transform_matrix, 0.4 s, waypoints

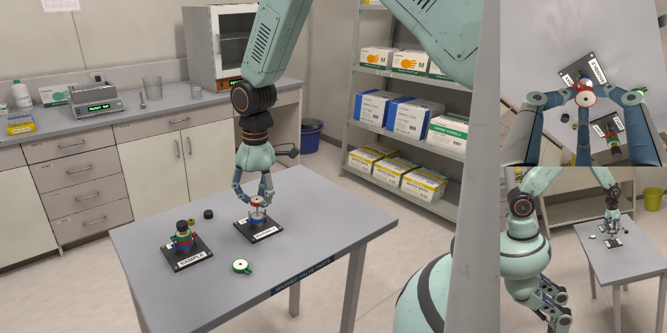R 449 80 89, -1 0 -100, -53 85 0, 30, tips 0 -20 145, 22 13 146, -20 11 146. Base. Camera -145 427 524, 78 -43 -45, -50 -86 -3
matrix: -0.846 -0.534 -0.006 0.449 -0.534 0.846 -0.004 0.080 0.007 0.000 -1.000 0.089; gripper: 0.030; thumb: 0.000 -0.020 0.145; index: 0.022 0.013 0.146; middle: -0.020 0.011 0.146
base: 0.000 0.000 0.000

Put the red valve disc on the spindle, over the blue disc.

matrix: -0.846 -0.533 -0.006 0.449 -0.533 0.846 -0.004 0.080 0.007 0.000 -1.000 0.078; gripper: 0.015; thumb: 0.000 -0.011 0.141; index: 0.005 0.005 0.139; middle: -0.003 0.005 0.139
